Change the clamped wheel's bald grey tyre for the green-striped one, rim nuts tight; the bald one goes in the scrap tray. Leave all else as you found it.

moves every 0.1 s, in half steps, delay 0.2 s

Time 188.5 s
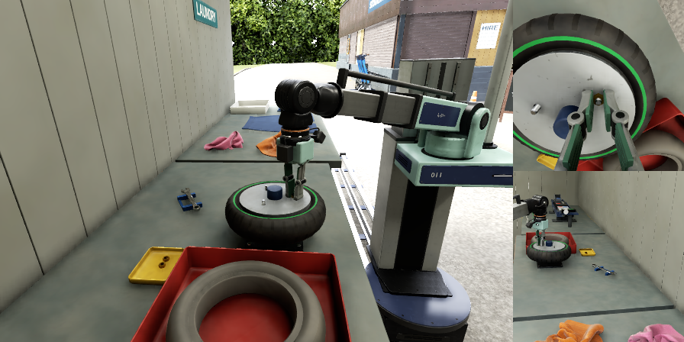C521 R521575413500600500570500429012e542523425

R500500500500488500500
R500500500500452500500
R500500500500410500500
R500500500500380500500
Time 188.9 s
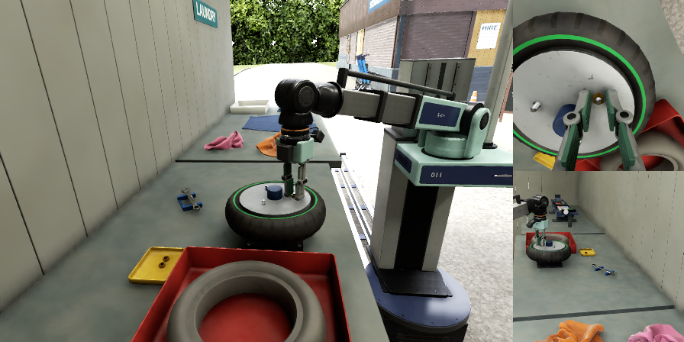C521 R521575413500600500574500433019e542523425

R500500500500366500500
R500500500500362500500
R500500500500360500500
R500500500500360500500
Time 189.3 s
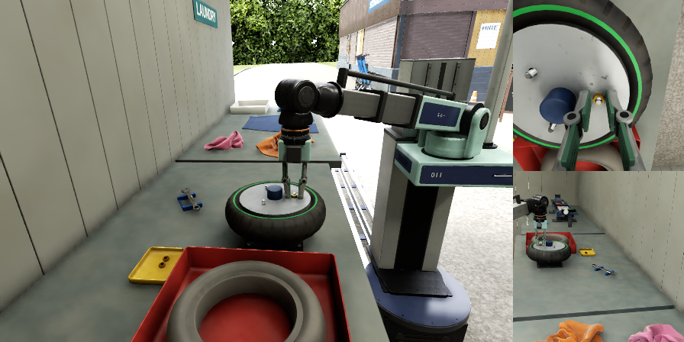C521 R521575413500600500600500491019e542523425

R500500500500358500500
R500500500500358500500
R500500500500358500500
R500500500500360500500
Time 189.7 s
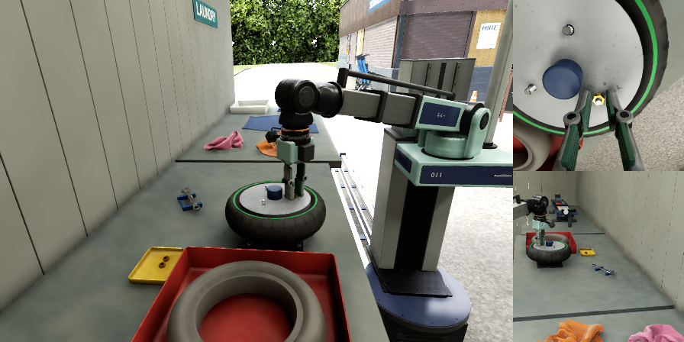C521 R521575413500600500576500565019e542523425

R500500500500360500500
R500500500500360500500
R500500500500360500500
R500500500500360500500
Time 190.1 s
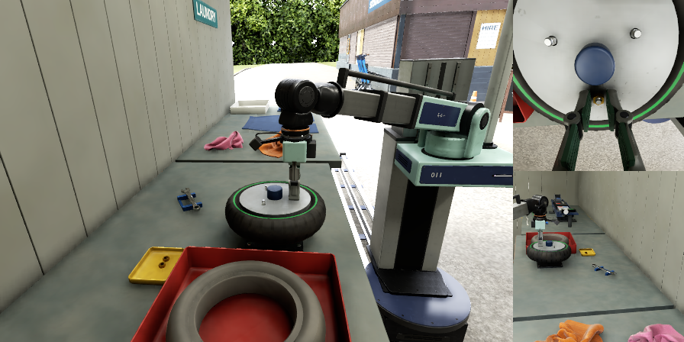C521 R521575413500600500507500600019e542523425

R500500500500358500500
R500500500500358500500
R500500500500358500500
R500500500500360500500
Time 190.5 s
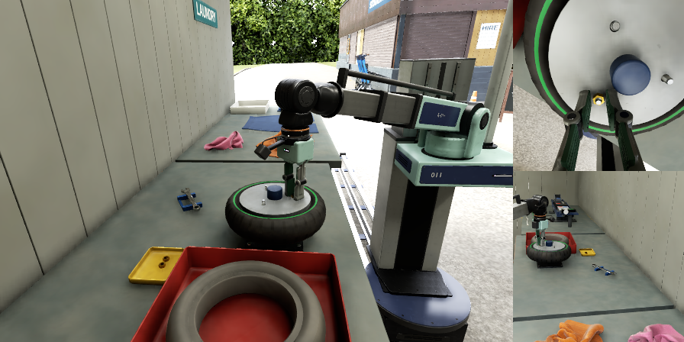C521 R521575413500600500433500575019e542523426

R500500500500364500500
R500500500500384500500
R500500500500412500481
R500500500500448500500
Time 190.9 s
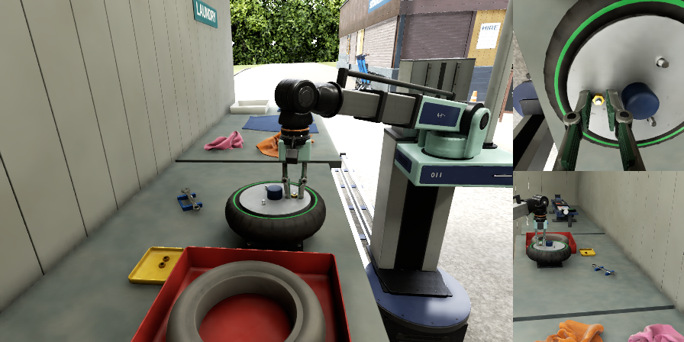C521 R521575413500600500401500515019e542523426

hold
R500500500500494500500
R500500500500510500500
R500500500500550500500
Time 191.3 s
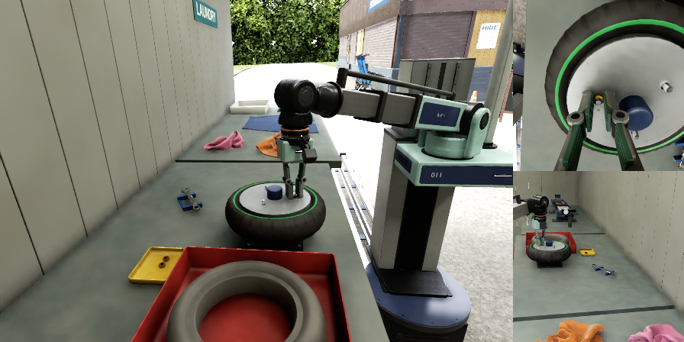C521 R521575413500600500403500476012e542523425

R500500500502592501500
R500500500502622501500
R500500500500636500500
R500500500500640500500
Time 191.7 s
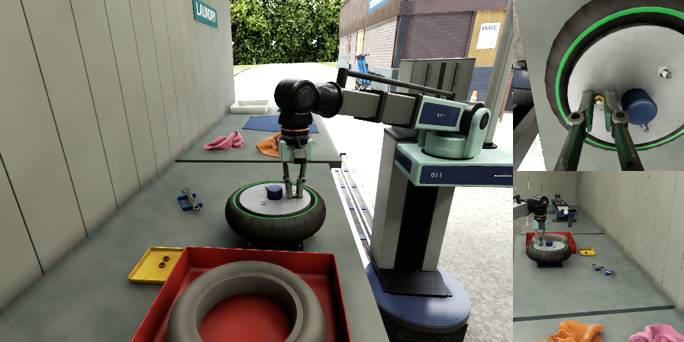C521 R521575413500600500400500507012e542523426

R500500500500644500500
R500500500500644500500
R500500500500644500500
R500500500500642500500
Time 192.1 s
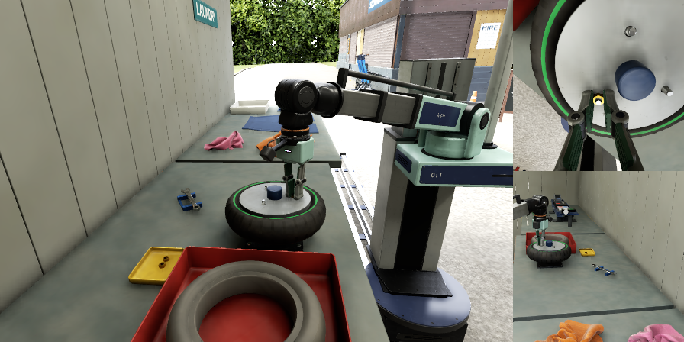C521 R521575413500600500435500576012e542523425

R500500500500642500500
R500500500500644500500
R500500500500644500500
R500500500500644500500
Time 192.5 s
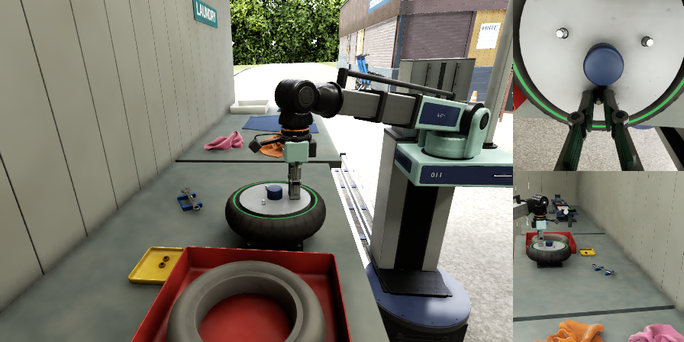C521 R521575413500600500499500600012e542523425

R500500500500644500500
R500500500500644500500
R500500500500644500500
R500500500500642500500
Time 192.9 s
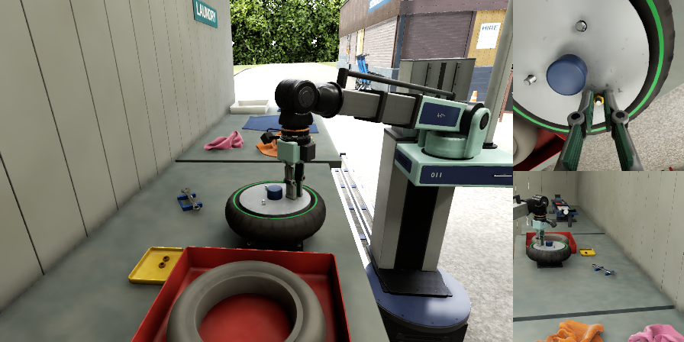C521 R521575413500600500572500569012e542523426

R500498500500642500500
R500498500500642500500
R500498500500636500500
R500498500500600500500
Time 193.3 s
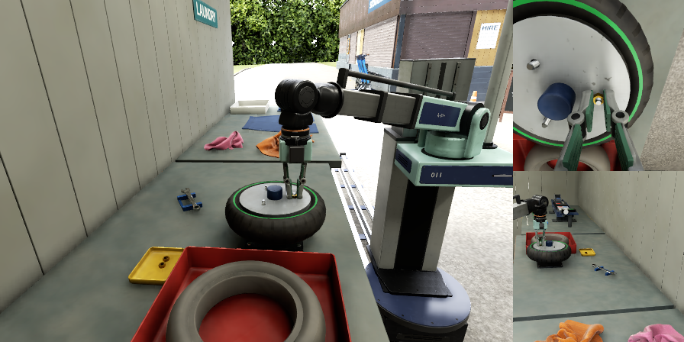C521 R521575413500600500599500486012e542523426

R500498500500556500510
R500498500500524500507
hold
hold
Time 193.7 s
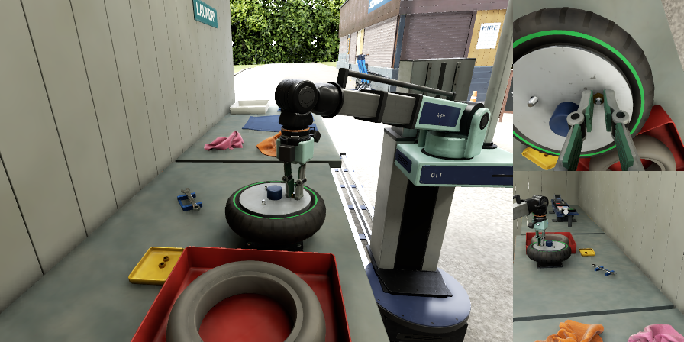C521 R521575413500600500580500439013e542523425

hold
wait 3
R500482500500494500500
R498462499500484500500
R491438496500460500500
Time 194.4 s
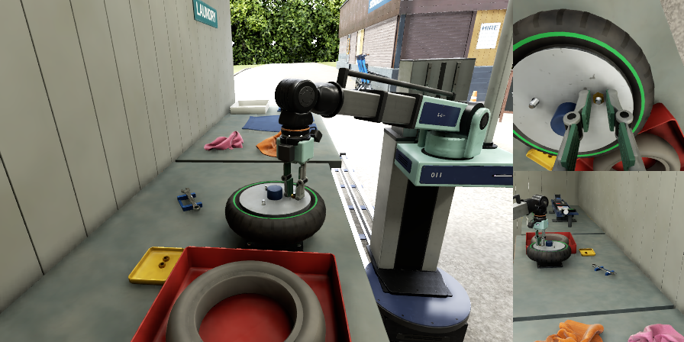C521 R521575413500600500577500437020e542523425

R477430492500432500500
R444448480500406500500
R412476467500388500500
R391500458500380500500
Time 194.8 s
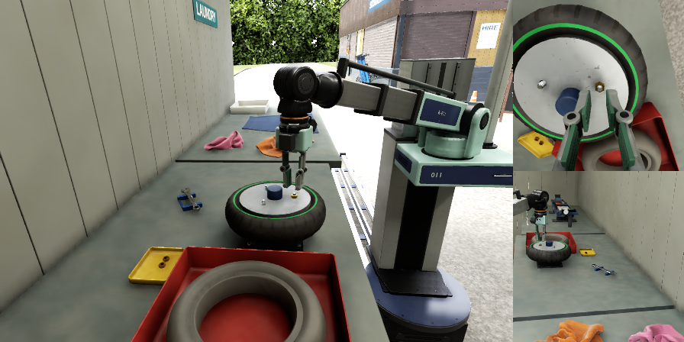C521 R520568413500600500585500447019e541516425

R385512456500374500500
R387514457500374500500
R390514460500372500500
R392514461500372500500
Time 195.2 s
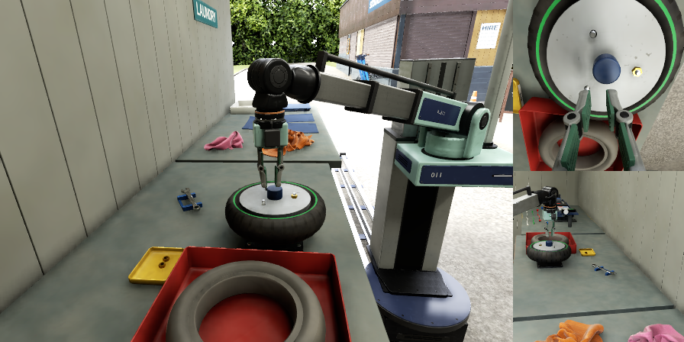C521 R504564407500600500599500515019e525513419

R394512462500372500500
R395512463499374502500
R396512461499374502500
R396512461499374502500
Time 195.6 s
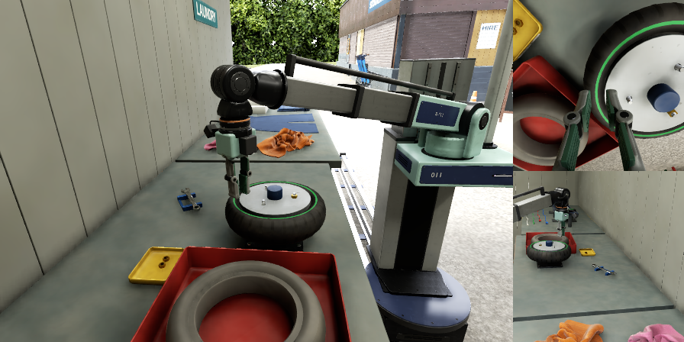C521 R488566401500600500571500570019e507515412

R396514461500372500500
R398516462500372500500
R403520463500372500500
R409526464500372500500
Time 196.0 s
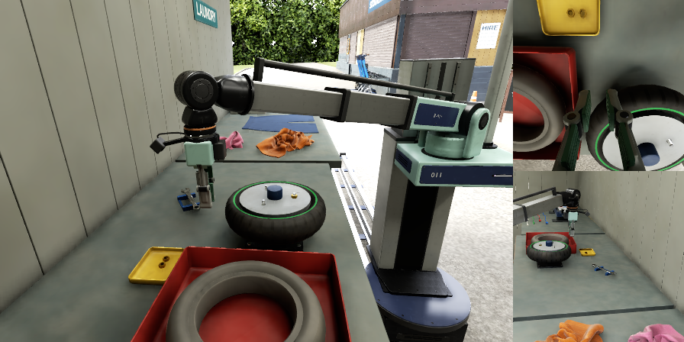C521 R469569394500600500498500600019e491516406

R415538469499374502500
R425556473499376502500
R434572476499380502500
R453578484500398500500
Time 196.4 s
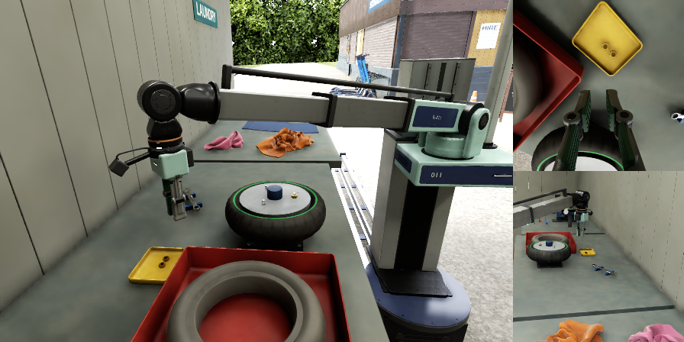C521 R455572389501600500440500580019e475519399

R470574490500422500500
R488548497500452500500
R497526498
hold
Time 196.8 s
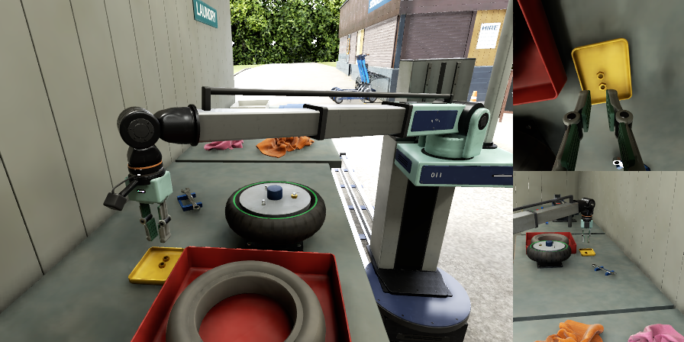C521 R445585385501600500403501523019e467530396

R500502500
hold
hold
hold
hold
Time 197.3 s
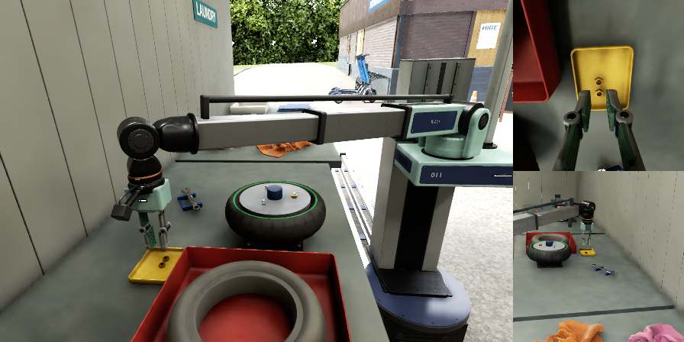C521 R444588385500600500401500513019e466533396

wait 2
R500520500
R500540500500498500500
R500558500
R500560500
R500552500
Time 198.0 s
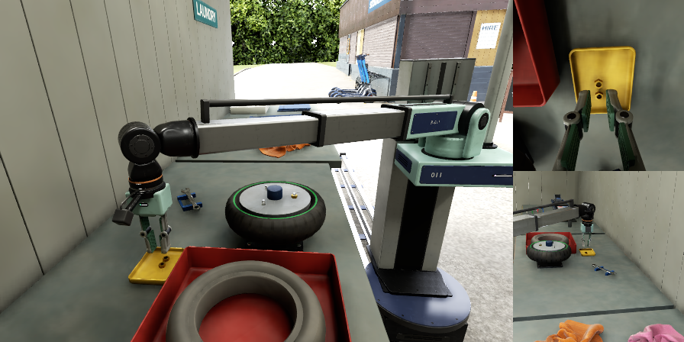C521 R444590385500600500401500513020e466535396

R500540500
R500524500
hold
hold
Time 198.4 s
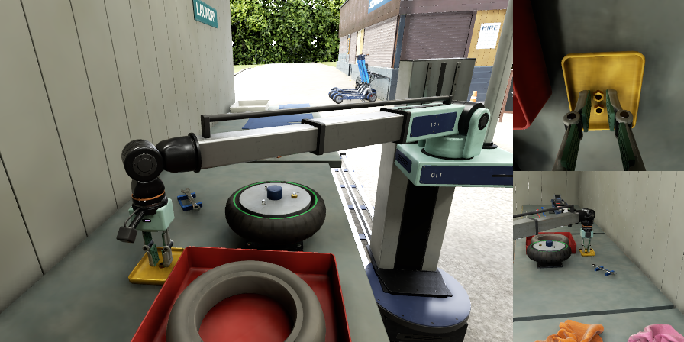C521 R444599385500600500401500512019e466543396

hold
R500500500500500500481
hold
hold
hold
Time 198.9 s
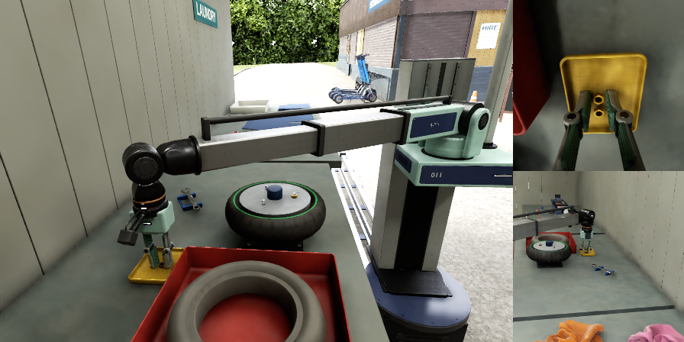C521 R444601385500600500401500512019e466545396

hold
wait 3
R500480500500498500500
R502456501500492500500
R503422502500480500500
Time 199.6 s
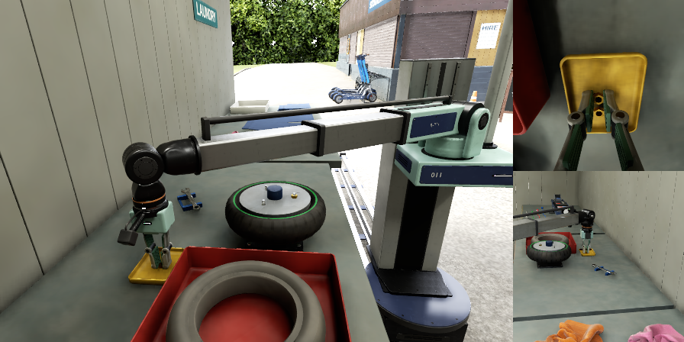C521 R444601385500600500401500512012e466545396

R507398507500464500500
R527388520500450500500
R551394535500438500500
R576412552500428500500
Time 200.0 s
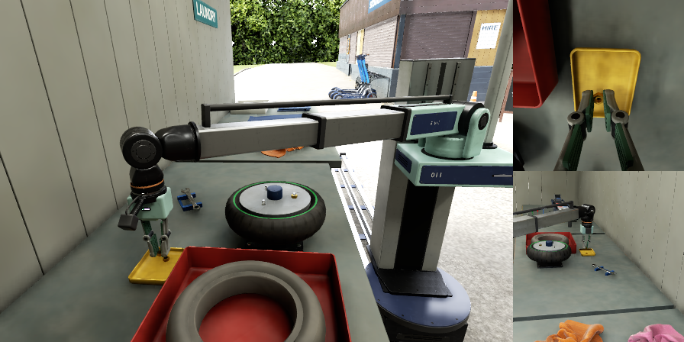C521 R445590385500600500400500503012e467535396

R593434563500420500500
R605454570500420500500
R610466574500422500500
R613470576500426500500
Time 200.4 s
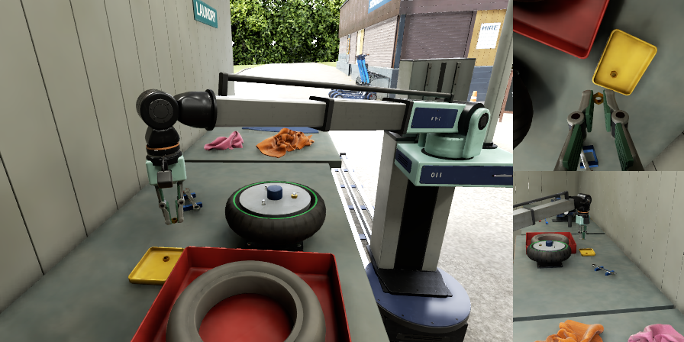C521 R455575392500600500406500465012e477522403

R613474576500428500500
R613476576500430500500
R613476576500432500500
R612476578501436498500
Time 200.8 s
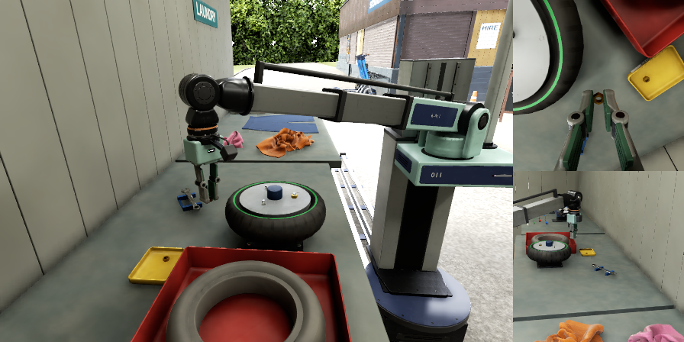C521 R471570403500600500426500433012e495517415

R610478576501440498500
R603482572501448498500
R593494563500456500500
R564518544500470500500
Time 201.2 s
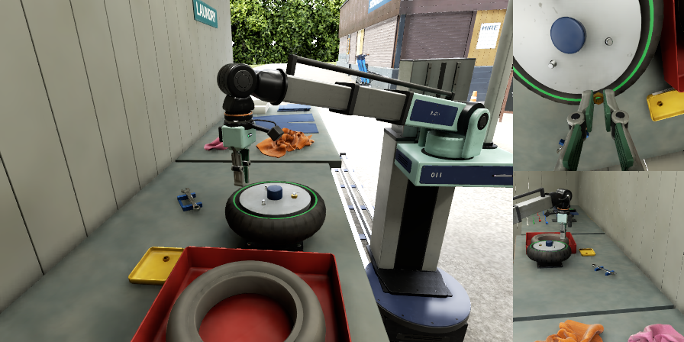C521 R492566417500600500461500408012e514514428

R537536524
R513534509
hold
R500508500
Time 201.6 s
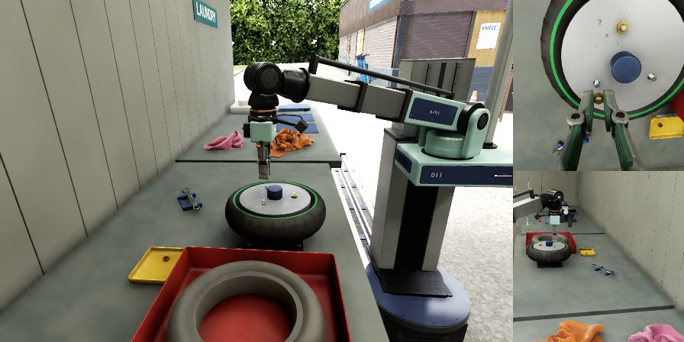C521 R504567425500600500480500402012e526516436

hold
hold
hold
R500506500
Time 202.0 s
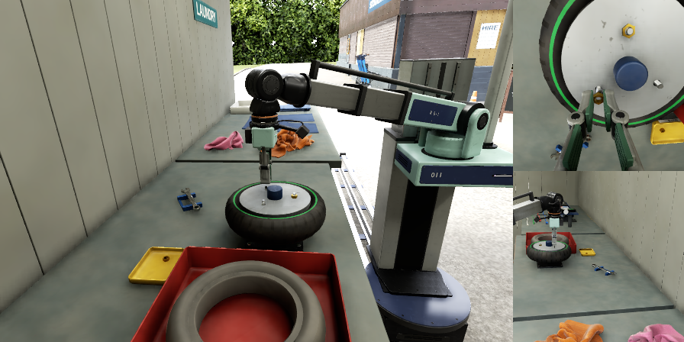C521 R504570426500600500480500402012e527518436

R503512499500502500500
R503514499500514500500
R501510498500528500500
R500506500500540500500
R500506500500544500500
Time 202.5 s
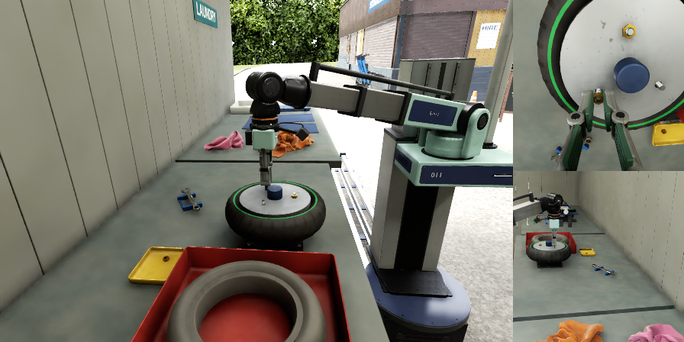C521 R505571426500600500479500402012e527519436

R500506500500546500500
R500506500500546500500
R500506500500546500500
R500506500500542500500
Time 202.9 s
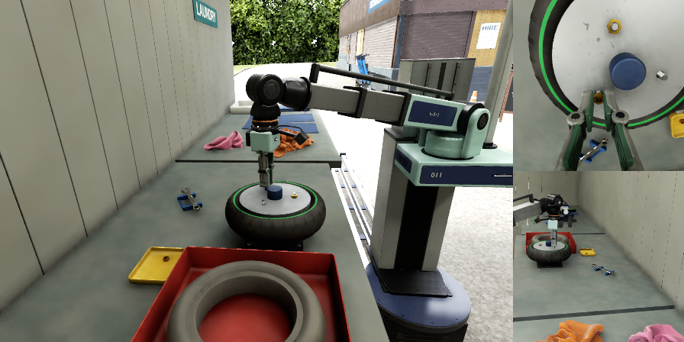C521 R505572426500600500456500410012e527520436

R500506500500530500500
R500506500
R500506500
R500506500
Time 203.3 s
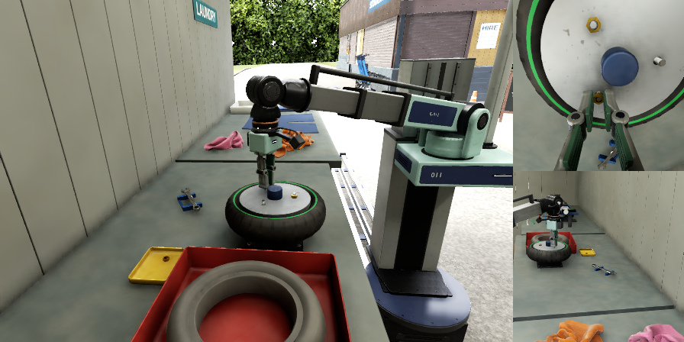C521 R505573426500600500436500423012e527521436

hold
hold
R500502500500546500500
R500502500500592500500
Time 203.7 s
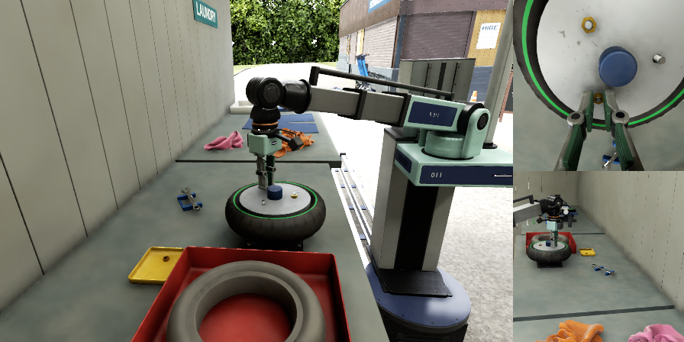C521 R504574425500600500434500425012e527522436

R500502500500626500500
R500502500500640500500
R500502500500642500500
R500502500500644500500
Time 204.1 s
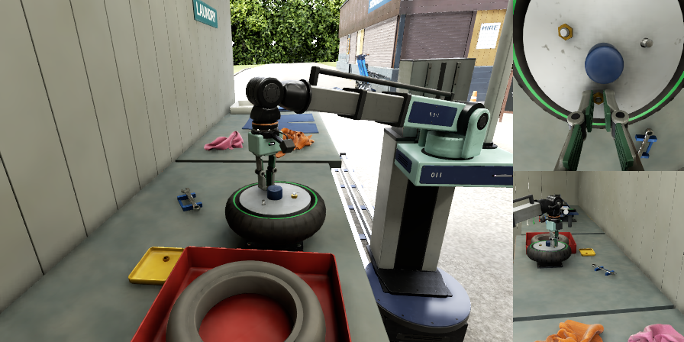C521 R504574425500600500411500455012e527522436

R502502501500644500500
R502502501500644500500
R502502501500644500500
R502502501500644500500
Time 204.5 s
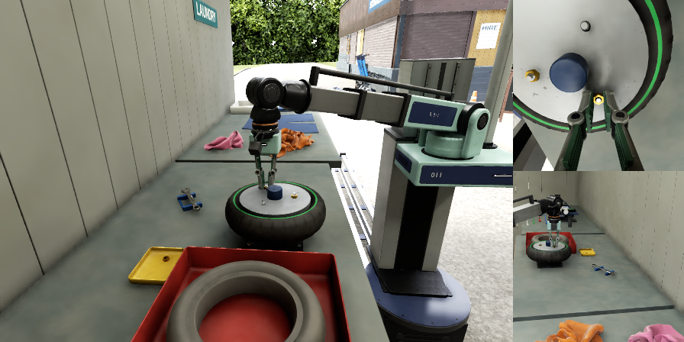C521 R504574425500600500406500533012e527522436

R502502501500644500500
R502502501500644500500
R502502501500644500500
R502502501500644500500
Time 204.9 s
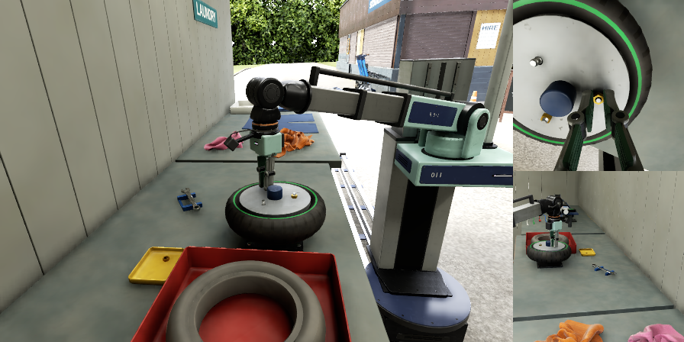C521 R504574425500600500450500587012e527522436

R502502501500644500500
R502502501500646500500
R502502501498646499500
R502502501498644499500
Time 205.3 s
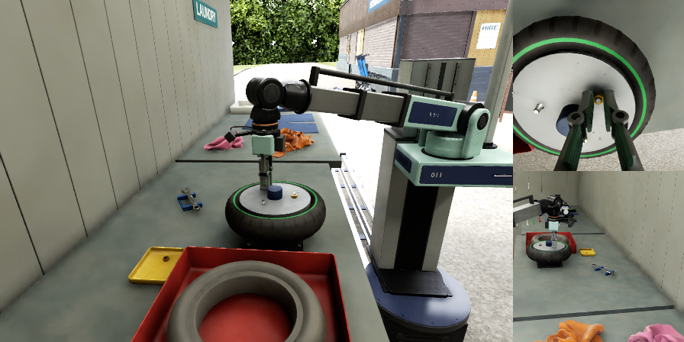C521 R504574425500600500539500592012e527522436

R500502500500644500500
R500500500500644500500
R500500500500644500500
R500500500500644500500
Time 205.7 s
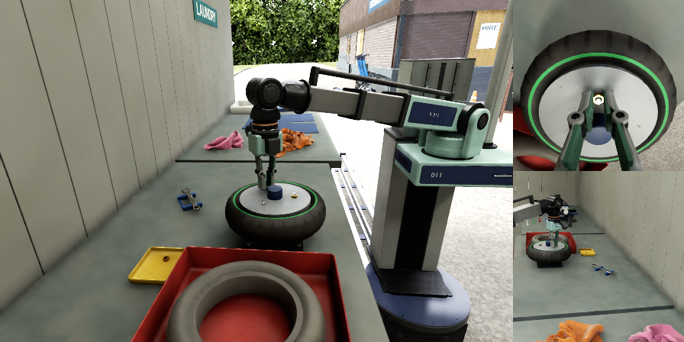C521 R504574426500600500594500535012e527522436

R500500500500644500500
R500500500500638500500
R500500500500600500500
hold
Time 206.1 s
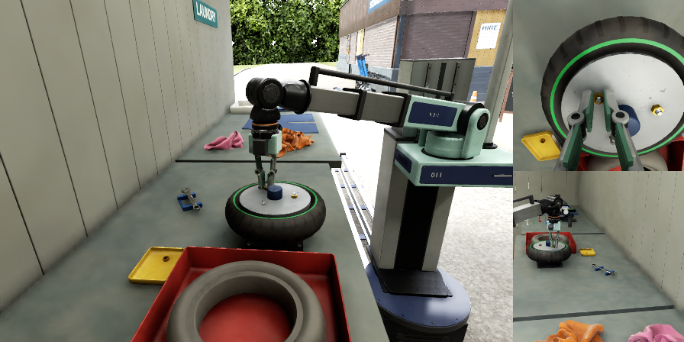C521 R504574426500600500590500456012e527522436

R500500500500522500500
hold
hold
hold
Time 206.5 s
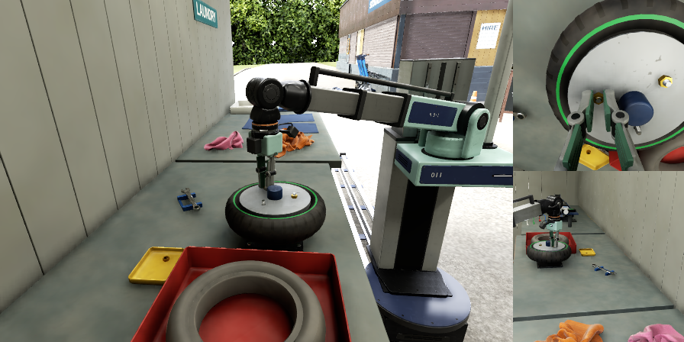C521 R504574425500600500563500422012e527522436

R500500500500496500510
R500500500500486500507
R500500500500450500500
R500500500500410500500
R500500500500380500500
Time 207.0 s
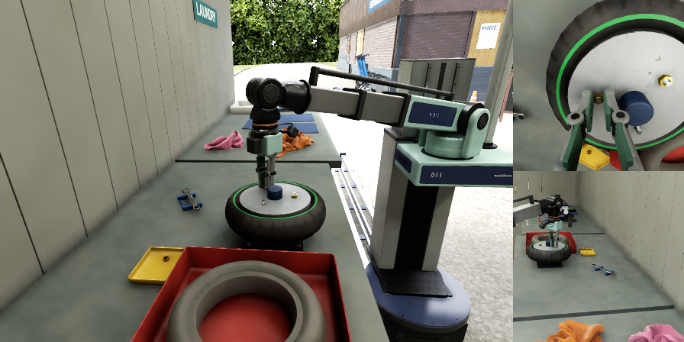C521 R504574426500600500564500423018e527522436

R500500500500368500500
R500500500500364500500
R500500500500364500500
R500500500500362500500
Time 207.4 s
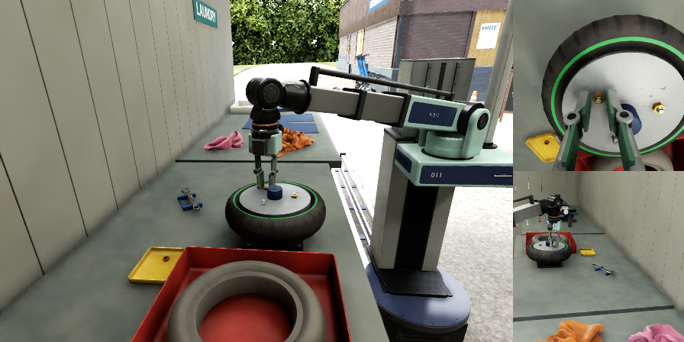C521 R504574426500600500595500470019e527522436

R500500500500362500500
R500500500500362500500
R500500500500362500500
R500500500500362500500
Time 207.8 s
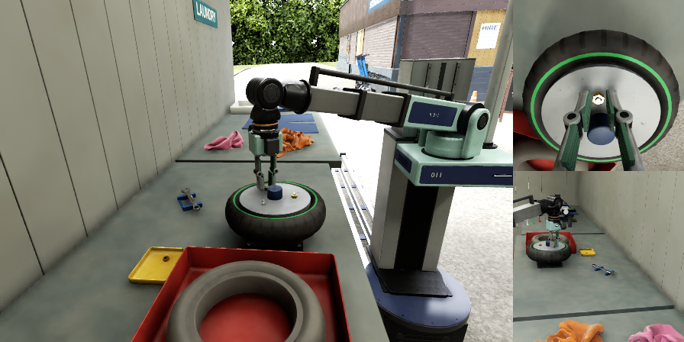C521 R504574426500600500589500545019e527522436

R500500500500362500500
R500500500500362500500
R500500500500362500500
R500500500500362500500
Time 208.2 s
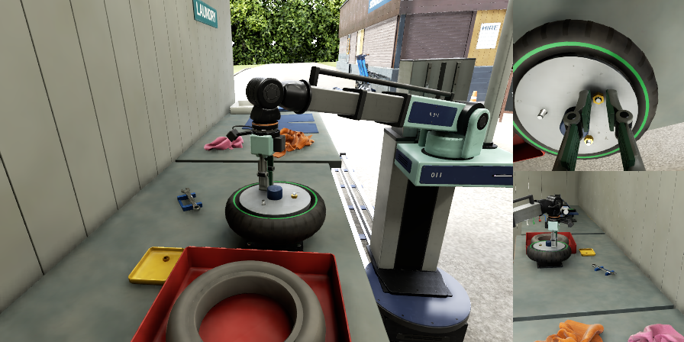C521 R504574426500600500532500595019e527522436

R500500500500362500500
R500500500502362501500
R500500500502362501500
R500500500500362500500
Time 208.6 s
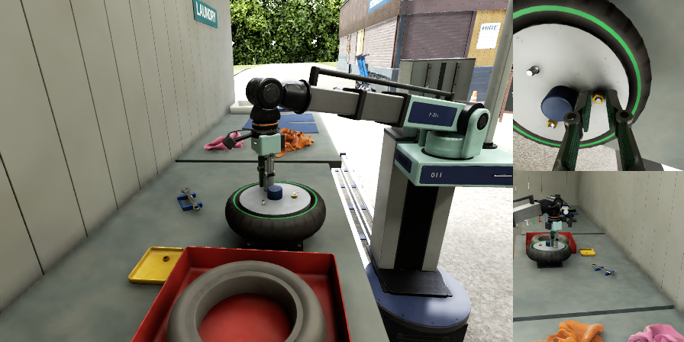C521 R504574426500600500465500594019e527522436

R500500500500362500500
R500500500500364500500
R501500498500364500500
R501500498500362500500
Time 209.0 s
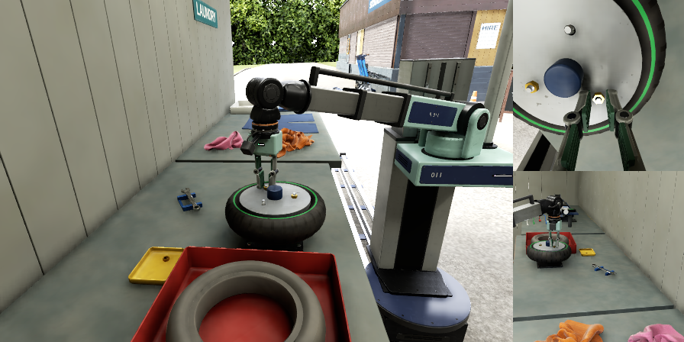C521 R504574426500600500405500533019e527522436

R500500500500362500500
R500500500500362500500
R500502500500366500500
R500504500500390500500
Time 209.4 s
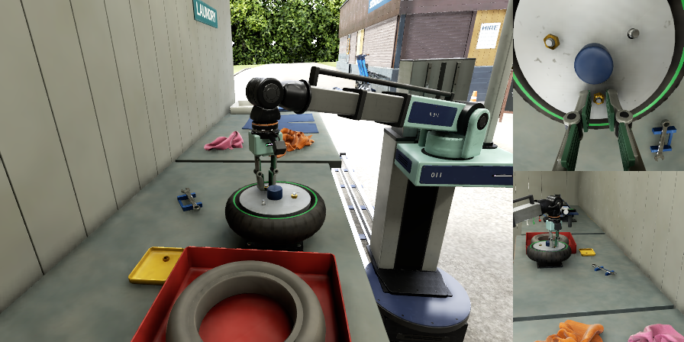C521 R505574425500600500410500457019e527522436

R499506502500420500481
hold
R499504502500492500500
R500502500500542500500
